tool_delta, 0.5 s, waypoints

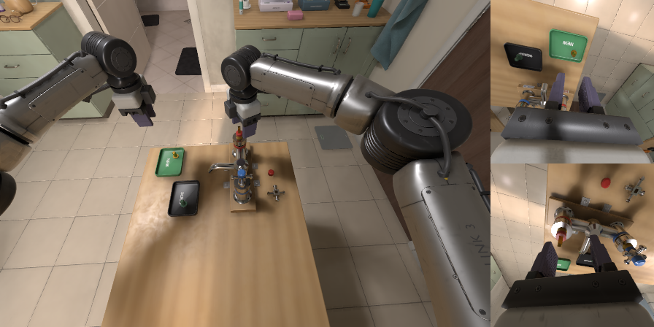R -5 407 408, 0 100 -1, 48 -1 -87, 56. L -280 378 409, 0 100 0, -7 0 100, 26. Base. Camera 587, 0 83 56, 100 0 0

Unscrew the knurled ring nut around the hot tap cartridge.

R498476568502500551460 L500500500500499500500 B500500500
